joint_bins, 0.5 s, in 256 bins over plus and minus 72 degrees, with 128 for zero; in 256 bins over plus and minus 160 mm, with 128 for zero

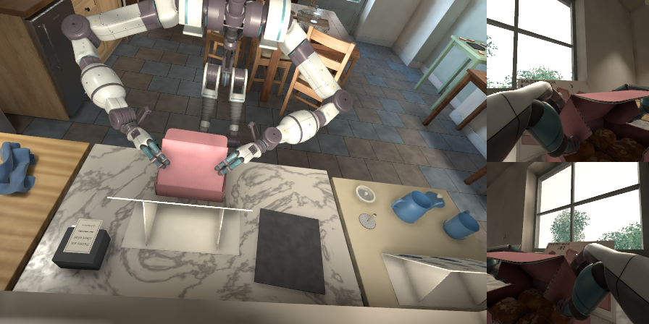R joints 64 71 -69 110 51 11 46, 679 -214 131, 30 72 -62, 80 17 58, 53, tips 21 21 153, 29 95 154, 6 95 155. L joints 65 52 -67 114 -15 -12 105, 684 15 133, 27 -73 -62, -79 20 -58, 52, tips 22 -21 154, 30 -93 155, 6 -94 155. Torso joints 465. Base. Camera 1331 -30 917, -65 13 -75, 0 99 17

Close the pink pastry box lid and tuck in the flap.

166 130 89 121 84 138 171 21 129 147 125 128 115 126 128 120 126 154 134 103 123 137 142 124 20 129 105 123 128 137 126 128 136 126 128 128 128 128
